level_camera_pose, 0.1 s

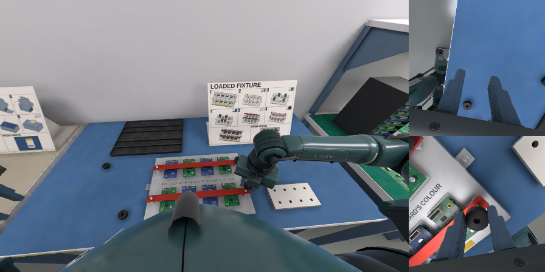R 151 452 205, 1 100 0, 90 0 -44, 28. L -468 349 106, 0 100 0, -8 0 100, 32. Base. Camera 537, 0 72 70, 100 0 0
R538613301501600500590500456028 L383587277500600500492500600032 B500500500

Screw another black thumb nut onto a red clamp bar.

R537613301500600500590500457000
